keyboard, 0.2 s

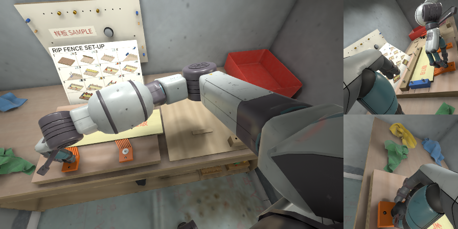R -409 568 210, 0 100 -2, -96 1 27, 21, tips 21 37 153, 34 80 154, 9 79 154. L -711 413 186, 26 94 23, -71 35 -62, 119, tips 21 14 152, 30 -130 154, 6 -130 154. Base. Head -27 54. Camera 654, 0 81 59, 100 0 0

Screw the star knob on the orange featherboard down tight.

R> a1 e22 x15 thumb 0 0 -1
